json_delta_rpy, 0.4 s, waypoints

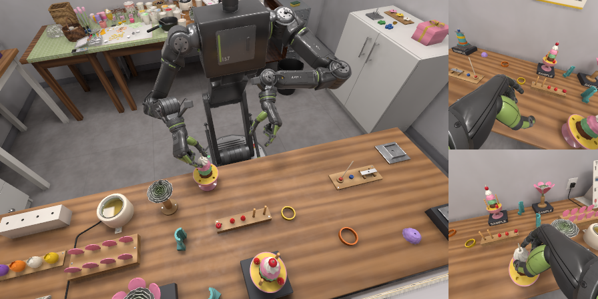R 486 -244 167, 33 58 -75, 86 -50 -1, 20, tips 16 22 124, 15 68 125, 6 44 65, -10 42 58, -21 41 52. L 460 -15 184, 35 -62 -71, -87 -50 0, 39, tips 15 -10 125, 15 -84 125, 7 -43 74, -10 -40 66, -21 -40 59. Base. Camera 968 -242 820, -61 11 -79, 24 97 -6

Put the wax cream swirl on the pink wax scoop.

{"right": {"position": {"x": -0.1, "y": 0.2, "z": -0.2}, "grip": 0.22, "thumb": {"thumb_x": 0.3, "thumb_y": -2.2, "thumb_z": 0.1}, "index": {"index_x": 0.0, "index_y": 2.2, "index_z": 0.1}, "middle": {"middle_x": 0.0, "middle_y": 0.0, "middle_z": 0.8}, "ring": {"ring_x": -0.3, "ring_y": 0.3, "ring_z": 0.0}, "little": {"little_x": 0.3, "little_y": -0.9, "little_z": 0.2}}, "left": {"position": {"x": 0.1, "y": 0.1, "z": 0.0}, "thumb": {"thumb_x": 0.0, "thumb_y": 0.2, "thumb_z": 0.0}, "index": {"index_x": 0.0, "index_y": -0.5, "index_z": 0.0}, "middle": {"middle_x": 0.0, "middle_y": -0.8, "middle_z": -0.7}, "ring": {"ring_x": 0.0, "ring_y": 0.0, "ring_z": 0.1}, "little": {"little_x": 0.3, "little_y": 0.0, "little_z": 0.1}}}
